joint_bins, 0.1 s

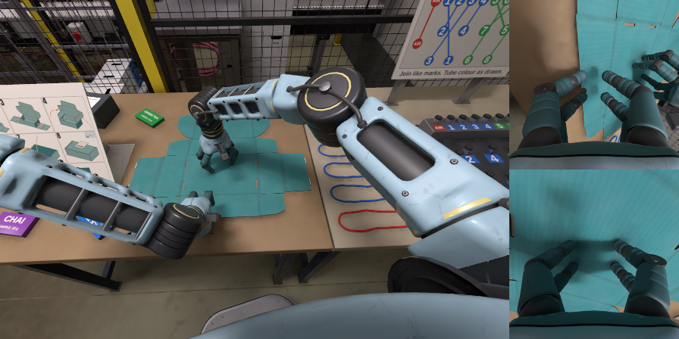R joints 91 0 -123 50 -67 66 124, 560 -31 17, 0 0 -100, -19 98 0, 49, tips 19 -33 131, 19 33 131, -19 33 131, -19 -33 131. L joints 109 14 -134 130 -139 60 121, 390 36 47, 53 -13 -84, 82 -20 54, 19, tips 19 18 131, 19 -17 131, -19 -18 131, -19 18 131. Torso joints 678. Base. Camera 119 -20 568, 56 -16 -81, -28 -96 0

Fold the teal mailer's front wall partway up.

128 128 128 128 128 128 128 120 128 128 128 128 129 128 128 128 128 128 128 128 128 128 128 127 128 128 128 44 128 128 128 128 128 128 128 128 128 128 128 128 128 128 128 128
